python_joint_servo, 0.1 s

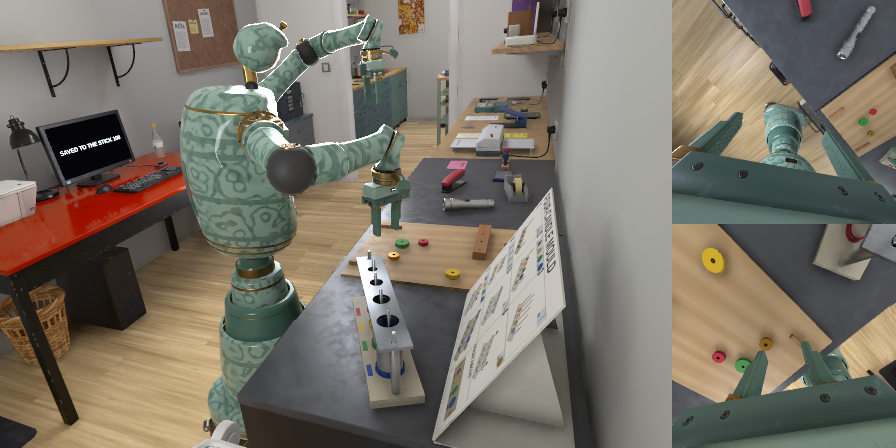R joints 96 91 -92 130 123 -105 141, 327 -388 124, -3 4 -100, -93 -36 2, 48. L joints 135 24 -102 86 164 -120 101, 474 110 368, 0 0 -100, 0 -100 0, 110. Torso joints 313. Base. Camera -3 -1360 569, 19 90 -38, 97 -24 -8
right.servo_j([1.671, 1.596, -1.606, 2.275, 2.149, -1.828, 2.459])
right.gripper.move(0.048)
left.servo_j([2.358, 0.425, -1.774, 1.498, 2.859, -2.090, 1.760])
left.gripper.move(0.110)
torso.move(0.313)
base.move(0.000, 0.000, 0.000)

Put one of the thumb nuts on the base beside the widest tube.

right.servo_j([1.610, 1.441, -1.638, 2.251, 2.011, -1.749, 2.492])
left.servo_j([2.358, 0.425, -1.774, 1.497, 2.859, -2.090, 1.760])
